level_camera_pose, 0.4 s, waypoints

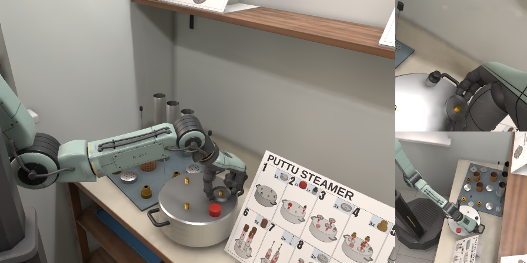R 92 633 781, 1 100 -1, 87 0 49, 54, tips 19 17 149, 31 90 150, 8 90 150, -13 51 68. Base. Camera 752, 2 49 87, 100 -3 0
R523658445501600499587500549054t500500500i500500500m500500500r500500500 B500500500

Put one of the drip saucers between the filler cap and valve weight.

R522651446501600499587499549073t500493500i500510500m500511500r500499506 B500500499
